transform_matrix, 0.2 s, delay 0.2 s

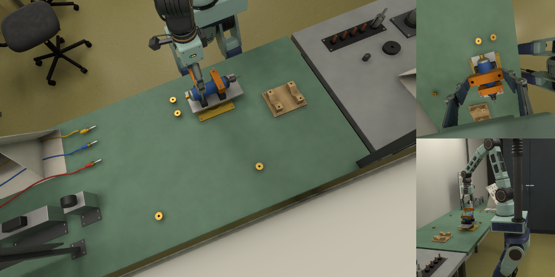R 375 -148 173, 0 0 -100, -100 0 0, 85. Base. Camera 832 -214 789, -37 4 -93, 36 93 -11
matrix: -0.002 -1.000 -0.001 0.375 -1.000 0.002 0.003 -0.148 -0.003 0.001 -1.000 0.173; gripper: 0.085
base: 0.000 0.000 0.000

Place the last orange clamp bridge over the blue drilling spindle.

matrix: -0.002 -1.000 -0.001 0.376 -1.000 0.002 0.003 -0.148 -0.003 0.001 -1.000 0.163; gripper: 0.076
